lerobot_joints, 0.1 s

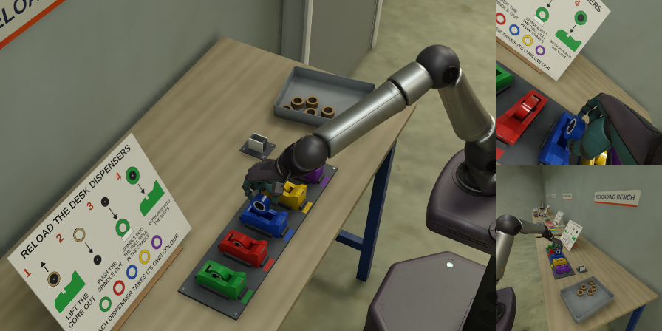R joints -39 33 20 77 -50 57 76, 494 423 95, 0 0 -100, 100 0 0, 27, tips 15 18 124, 15 75 125, 6 45 63, -10 42 56, -22 41 51. Torso joints 565. Base. Camera -68 1479 1440, 34 -61 -72, -87 -49 0
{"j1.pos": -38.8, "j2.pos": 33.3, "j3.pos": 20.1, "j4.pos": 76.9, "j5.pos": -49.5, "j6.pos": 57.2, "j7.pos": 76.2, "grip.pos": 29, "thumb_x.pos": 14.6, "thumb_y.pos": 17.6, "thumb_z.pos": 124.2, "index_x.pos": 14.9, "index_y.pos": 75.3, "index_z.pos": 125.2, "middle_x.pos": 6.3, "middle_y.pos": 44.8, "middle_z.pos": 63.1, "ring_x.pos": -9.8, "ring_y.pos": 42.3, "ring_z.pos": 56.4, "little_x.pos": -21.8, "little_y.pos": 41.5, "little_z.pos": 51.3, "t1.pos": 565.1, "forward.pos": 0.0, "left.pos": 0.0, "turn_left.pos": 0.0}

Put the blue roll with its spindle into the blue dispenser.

{"j1.pos": -39.1, "j2.pos": 33.7, "j3.pos": 19.8, "j4.pos": 76.8, "j5.pos": -49.7, "j6.pos": 57.4, "j7.pos": 76.8, "grip.pos": 13, "thumb_x.pos": 15.2, "thumb_y.pos": 29.5, "thumb_z.pos": 122.3, "index_x.pos": 16.0, "index_y.pos": 64.4, "index_z.pos": 123.5, "middle_x.pos": 6.3, "middle_y.pos": 44.8, "middle_z.pos": 63.0, "ring_x.pos": -10.0, "ring_y.pos": 42.1, "ring_z.pos": 56.3, "little_x.pos": -21.2, "little_y.pos": 41.0, "little_z.pos": 51.5, "t1.pos": 565.1, "forward.pos": 0.0, "left.pos": 0.2, "turn_left.pos": 0.0}
